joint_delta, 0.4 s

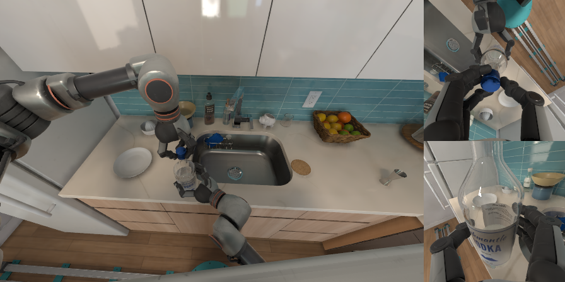R joints -13 6 -48 127 -7 -35 91, 432 67 156, 69 70 -19, 71 -71 -1, 73, tips 0 -46 144, 23 43 147, 0 44 146, -23 43 147. L joints 94 27 -82 108 -84 97 -155, 432 71 307, 1 -1 -100, -54 84 -1, 27, tips 0 17 143, 23 -14 144, 0 -28 147, -23 -7 142. Torso joints 859. Base. Camera 130 -7 675, 68 -6 -73, -9 -100 0

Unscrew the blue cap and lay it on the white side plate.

R500501497501495499495485t500535492i500480497m500479497r500479497 L505498495497505498713485t500475487i500508497m500527492r500501500 B500500500
